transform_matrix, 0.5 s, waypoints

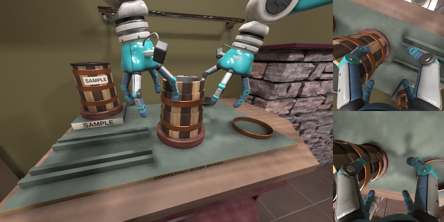R 401 -323 147, 23 16 -96, -80 -52 -28, 105, tips 0 -61 123, 58 0 123, 0 57 123, -57 0 123. L 422 -116 157, 3 -20 -98, -80 58 -15, 104, tips 0 58 123, 58 0 123, 0 -60 123, -58 0 123. Base. Head -24 26. Camera 160 -38 255, 82 -37 -43, -41 -91 0
right matrix: 0.548 -0.804 0.231 0.401 -0.836 -0.523 0.165 -0.323 -0.011 -0.284 -0.959 0.147; gripper: 0.105; thumb: 0.000 -0.061 0.123; index: 0.058 0.000 0.123; middle: 0.000 0.057 0.123; ring: -0.057 0.000 0.123
left matrix: -0.595 -0.803 0.033 0.422 -0.791 0.577 -0.204 -0.116 0.145 -0.148 -0.978 0.157; gripper: 0.104; thumb: 0.000 0.058 0.123; index: 0.058 0.000 0.123; middle: 0.000 -0.060 0.123; ring: -0.058 0.000 0.123
base: 0.000 0.000 0.000
head: -0.426 0.449

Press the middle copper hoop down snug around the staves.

right matrix: 0.546 -0.805 0.231 0.399 -0.838 -0.521 0.165 -0.314 -0.013 -0.283 -0.959 0.153; gripper: 0.102; thumb: 0.000 -0.058 0.124; index: 0.057 0.000 0.123; middle: 0.000 0.058 0.123
left matrix: -0.595 -0.803 0.036 0.424 -0.791 0.577 -0.203 -0.126 0.142 -0.149 -0.978 0.162; gripper: 0.103; middle: 0.000 -0.058 0.123; ring: -0.058 0.000 0.124
